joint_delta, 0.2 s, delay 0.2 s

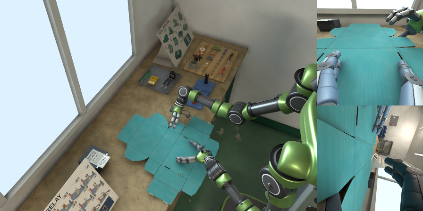R joints 8 35 56 40 -91 -114, 657 -102 856, -13 97 -21, -30 17 94, 66, tips 0 -42 146, 12 41 147, -12 41 147. L joints -32 -15 107 39 -21 56, 528 -15 824, 96 -7 -26, -10 -99 -8, 126, tips 0 75 145, 12 -74 147, -12 -74 147. Torso joints 546. Base. Camera 236 878 2243, 30 -59 -75, -89 -45 0

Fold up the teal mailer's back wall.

R501508472512507491501t500499500i500500500m500500500 L505511455579522417500t500500500 B500500500
